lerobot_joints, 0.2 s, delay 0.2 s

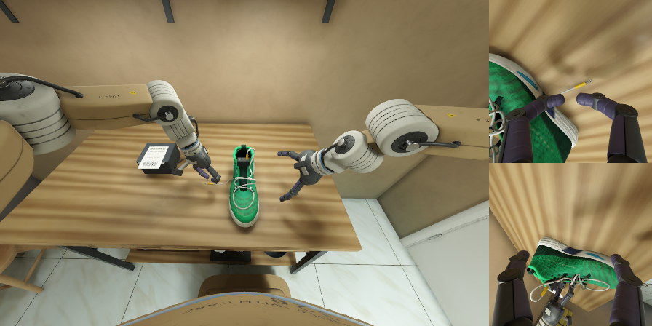R joints 95 40 -96 122 -55 -19 -18, 425 -122 103, 39 42 -82, -91 1 -42, 126, tips 0 -75 146, 0 74 146. L joints 98 15 -109 76 -64 18 28, 452 120 43, -4 -22 -97, 58 79 -20, 16, tips 0 16 131, 0 -16 131. Torso joints 454. Base. Head 0 48. Camera 105 -1 521, 67 0 -75, 0 -100 0
{"right_j1.pos": 94.9, "right_j2.pos": 39.9, "right_j3.pos": -96.3, "right_j4.pos": 121.8, "right_j5.pos": -55.3, "right_j6.pos": -19.4, "right_j7.pos": -18.4, "right_grip.pos": 100, "right_thumb_x.pos": 0.0, "right_thumb_y.pos": -74.8, "right_thumb_z.pos": 145.8, "right_index_x.pos": 0.0, "right_index_y.pos": 73.8, "right_index_z.pos": 146.5, "left_j1.pos": 98.1, "left_j2.pos": 14.6, "left_j3.pos": -108.8, "left_j4.pos": 75.5, "left_j5.pos": -63.9, "left_j6.pos": 17.6, "left_j7.pos": 28.1, "left_grip.pos": 12, "left_thumb_x.pos": 0.0, "left_thumb_y.pos": 16.5, "left_thumb_z.pos": 130.6, "left_index_x.pos": 0.0, "left_index_y.pos": -15.8, "left_index_z.pos": 130.7, "t1.pos": 453.9, "forward.pos": 0.0, "left.pos": 0.0, "turn_left.pos": 0.0, "pan.pos": -0.1, "tilt.pos": 48.0}

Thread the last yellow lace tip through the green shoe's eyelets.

{"right_j1.pos": 95.2, "right_j2.pos": 40.0, "right_j3.pos": -96.2, "right_j4.pos": 121.9, "right_j5.pos": -55.5, "right_j6.pos": -19.2, "right_j7.pos": -18.1, "right_grip.pos": 100, "right_thumb_x.pos": 0.0, "right_thumb_y.pos": -74.7, "right_thumb_z.pos": 145.9, "right_index_x.pos": 0.0, "right_index_y.pos": 73.1, "right_index_z.pos": 146.3, "left_j1.pos": 96.7, "left_j2.pos": 9.9, "left_j3.pos": -105.4, "left_j4.pos": 72.0, "left_j5.pos": -71.2, "left_j6.pos": 13.2, "left_j7.pos": 70.1, "left_grip.pos": 12, "left_thumb_x.pos": 0.0, "left_thumb_y.pos": 17.2, "left_thumb_z.pos": 130.7, "left_index_x.pos": 0.0, "left_index_y.pos": -16.3, "left_index_z.pos": 130.8, "t1.pos": 452.0, "forward.pos": 0.0, "left.pos": 0.1, "turn_left.pos": 0.0, "pan.pos": -0.1, "tilt.pos": 47.8}
